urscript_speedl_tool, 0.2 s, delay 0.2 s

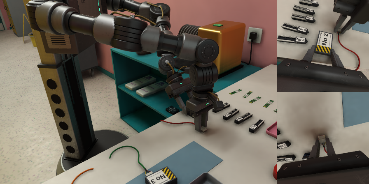R 186 528 691, 1 100 0, -82 0 -57, 21. L 172 523 807, 39 71 -59, -83 0 -56, 49. Camera 542, -4 47 88, 100 8 0

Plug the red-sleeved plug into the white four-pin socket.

speedl(in_tool([-0.008, 0.011, -0.092, 0.00, 0.00, -0.17]), a=5) # right
rq_move(254) # right
speedl(in_tool([0.036, 0.017, -0.027, -0.14, -0.01, 0.14]), a=5) # left
rq_move(163) # left
